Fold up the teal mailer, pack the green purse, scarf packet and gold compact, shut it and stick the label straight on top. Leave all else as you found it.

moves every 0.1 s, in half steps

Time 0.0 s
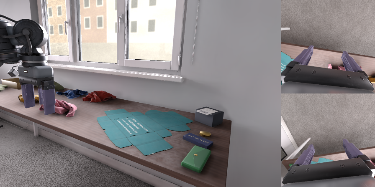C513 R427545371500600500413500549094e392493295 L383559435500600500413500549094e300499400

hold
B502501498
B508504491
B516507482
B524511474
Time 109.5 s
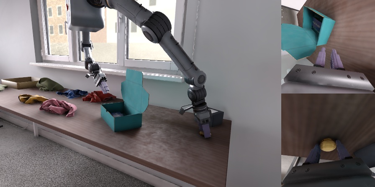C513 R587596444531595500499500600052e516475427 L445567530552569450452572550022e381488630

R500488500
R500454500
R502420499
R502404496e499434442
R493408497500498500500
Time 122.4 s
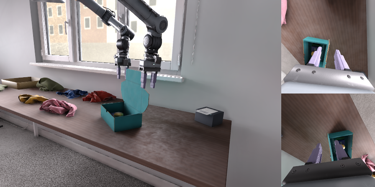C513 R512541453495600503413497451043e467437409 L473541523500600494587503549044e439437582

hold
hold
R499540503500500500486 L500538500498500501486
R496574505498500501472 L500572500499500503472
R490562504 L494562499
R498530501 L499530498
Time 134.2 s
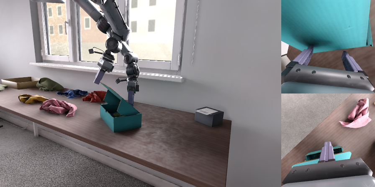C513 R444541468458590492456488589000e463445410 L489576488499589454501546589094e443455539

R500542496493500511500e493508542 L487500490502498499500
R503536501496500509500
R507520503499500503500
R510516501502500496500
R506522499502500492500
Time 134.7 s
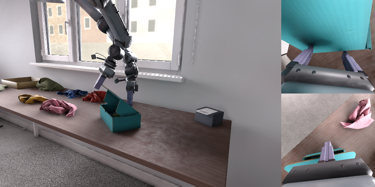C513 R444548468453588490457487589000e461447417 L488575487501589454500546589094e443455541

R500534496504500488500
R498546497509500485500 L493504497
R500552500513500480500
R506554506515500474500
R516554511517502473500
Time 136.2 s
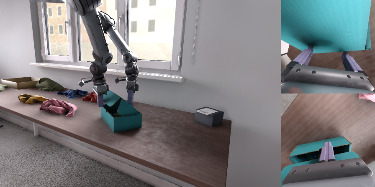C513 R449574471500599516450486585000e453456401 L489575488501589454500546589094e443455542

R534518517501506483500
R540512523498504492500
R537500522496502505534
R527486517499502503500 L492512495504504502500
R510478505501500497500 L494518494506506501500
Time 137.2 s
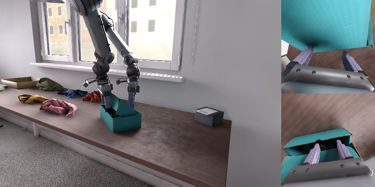C513 R456573475509598517451490587056e453456404 L490577487499589454502546589094e442457532

R489518493505500492500 L489524497507502500500e485512457
R492510495 Le486510466
hold
L496508500
hold
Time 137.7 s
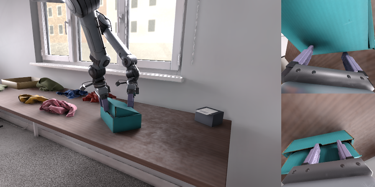C513 R454577473513597519451490586056e451458403 L489579486499590456503544590094e440458527

hold
hold
R481492488500500500500 L493512497507500500500
R466482476498502504460 L490516492509500499500e487510468
R478464469493502507460 L492514491e490506480
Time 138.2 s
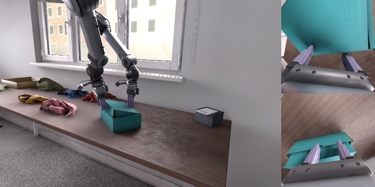C513 R450575471512598518452490587056e451457399 L489581486498590457502543590094e438459524

R509448476489500509460 L495508496
R530450477486500511500
R544464476482500513500e528474515
R553486479481500512460e525480536 Le496504490
R556508484484502508472e515492547
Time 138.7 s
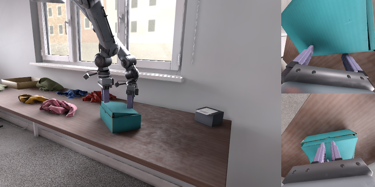C513 R459565465502600505452497588016e458451400 L488581485498591458503542591094e438459524

R536536490489502505500 Le494502490
R518552496
R502548499
R499536498
R500530500
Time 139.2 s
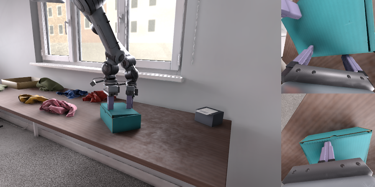C513 R464574463500600500453500588000e455455408 L488582485499591459503541591094e438460523

R502524499
R500514500
hold
R500502500
hold
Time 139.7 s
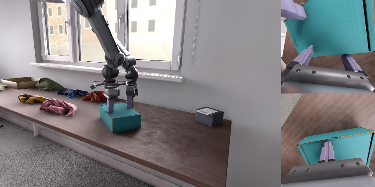C513 R464578463501600500453500588000e454456410 L488582485499591459503541591094e438460523

R500500500 L501498502
R502488496 L503480501503500501500
R502474492 L509456499504502500500
R506466491 L510440505506502499500
R504462488 L491438520510502501500
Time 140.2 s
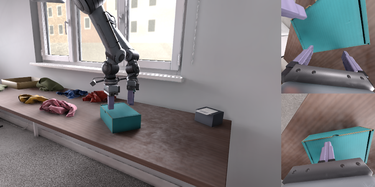C513 R465574461501600500453500588000e455454406 L489574486499593462504538593094e445453537

R503460489e519476474 L473442533510500501500
R504460488e518474475 L466446540512500500500
R518458484508506498530 L467450534511500495500
R544454473524520493500 L477452512507498489500
R567450464538530489500 L483454496503494482500
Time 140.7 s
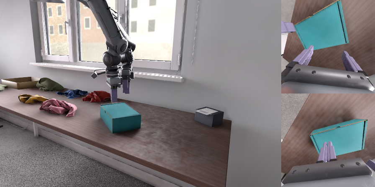C513 R470562457504600508459494591003e459447392 L482559494504596472504528596094e448443560

R574448464543534485500 L490452492502494480500
R576446467544534484500e464468388 L489452497502494480500
R576446467544534484500e460470405 L489452497502494477500
R577444464543534483500 L490452495502494477500
R576444463543534483500 L490452495502494480500e494484525
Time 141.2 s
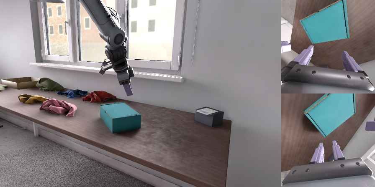C513 R492545447528585544488457590030e449439364 L479544492527593475504525597094e445438572

R576444460544534484500 L489452497502492480500e496484524
R579442461543534483500 L489452497504492479500e495488519
R576442460543532483500 L489450497502494477500e494490518
R575442458543532483500 L489450497502494477500e497490514
R577442457543534483500 L489452497504494479500
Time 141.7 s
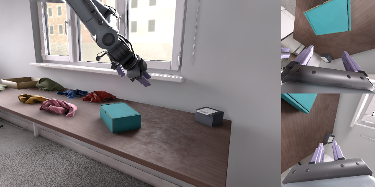C513 R513529435556557560504425566030e438438352 L476530492547586480502522598094e444435577

R577440457544534484500 L491450496504494479500
R574440457543534485500 L491450496502494477500
R575440454542534484500 L489450497502494477500e511484495
R575442454543534483500 L488450496502492477500e522476486
R575442454543534483500 L490448495504492479500e534468475
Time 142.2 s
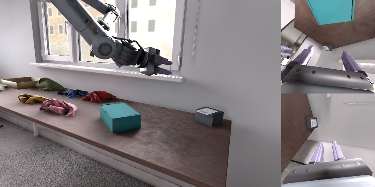C513 R534513423581522554507404528030e432444353 L473516491565575486500519598094e446431577

R574442452542534484500 L489448497504494479500e539460464
R575440449542534484500 L491448496502494477500
R558452460535528488500 L490460499501494483500
R527478479517514494500 L494480499
L497496499501500497500
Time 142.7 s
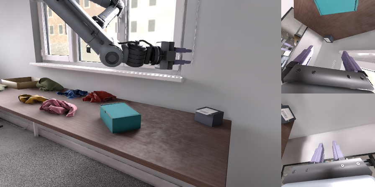C513 R548501413592500538500400500030e432453361 L471506490575565490498518598094e455422568

hold
R501500502 L502500499
hold
hold
R502500503
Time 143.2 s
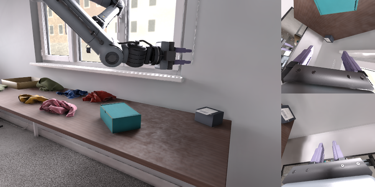C513 R548501413592500538500400500030e432453361 L471506490575565490499517598094e455421567

hold
hold
hold
B501500501
B506501509
B515501525
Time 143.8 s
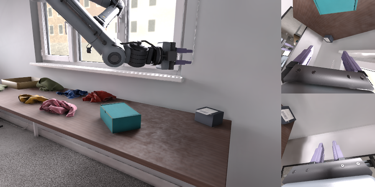C513 R551502417592500540500400501030e434453362 L471506492575565491497517598094e455421568

B526502543
B534503555
B537504560
B535504557
B529503547
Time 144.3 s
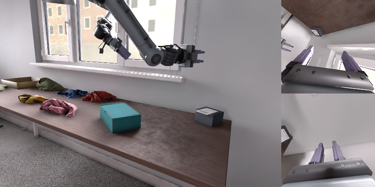C513 R575501455583500556500400500030e472453380 L483506514576565505478517596094e452421586

B519501532
B508500513
hold
hold
hold
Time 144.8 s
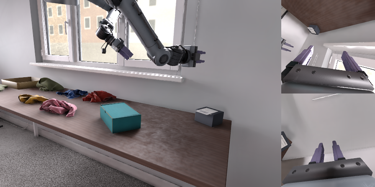C513 R580501466579500561500400500030e482453386 L485506520575565509473517595094e450421591

hold
hold
hold
R500502500 L500502500
R500508500e500508500 L500508500e500508500
R500518500e500520500 L500518500e498520501
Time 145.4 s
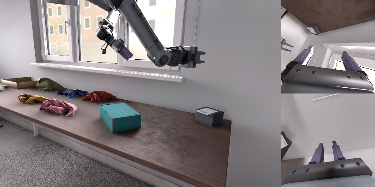C513 R580503466579500561500400500030e482453386 L485508520575565510473517595094e451422591

R500530500e499530498 L500528500e498530501
R500538500e500536500 L500536500e500536500
R500544500e499542503 L500544500e502538496
R500548500e499544506 L500550500e506538491
R499548498e499544506 L500548500e506538494
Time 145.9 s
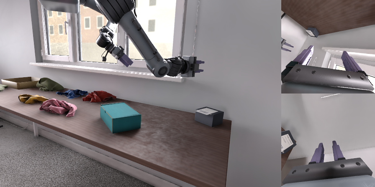C513 R580514466579500561500400500030e481464387 L485519520575565510473517595094e451431590

R500542500e500540500 L500542500e502538499
R500540500e500540500 L500538500e498540501
R500536500e501538497 L500536500e498540504
R500538500e499538498 L498538501e498540501
R500538500e499538498 L500540500e500540500
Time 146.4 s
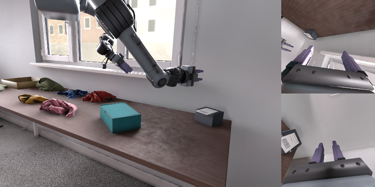C513 R580524466579500561500400500030e481475387 L485529520575565510473517595094e451442590

R500542500e500540500 L500540500e502540499
R500540500e502540499 L500540500e498542501
R500540500e500542500 L500540500e498542501
R500538500e499540498 L500540500e498540501
R500540500e500540500 L500540500e500540500
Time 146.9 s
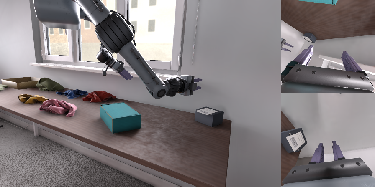C513 R580535466579500561500400500030e481486387 L485540520575565510473517595094e451454590

R500542500e500540500 L500542500e502540499
R500540500e500540500 L500540500e500540500
R500538500e500540500 L500538500e498540501
R500538500e500538500 L500538500e498540501
R500538500e502538499 L500538500e500540500
